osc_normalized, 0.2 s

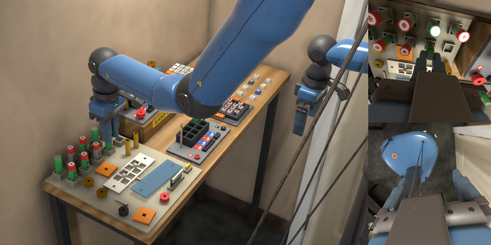R 151 -216 98, 0 0 -100, 0 -100 0, 94. L 560 134 73, 0 0 -100, 7 -100 0, 17. Base. Camera -169 864 876, 45 -67 -60, -82 -58 3

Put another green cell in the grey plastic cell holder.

[0.000, 0.000, 0.000, 0.000, 0.000, 0.000, -1.00, -0.011, -0.008, 0.102, 0.000, 0.001, -0.014, 0.72, 0.000, 0.000, 0.000]
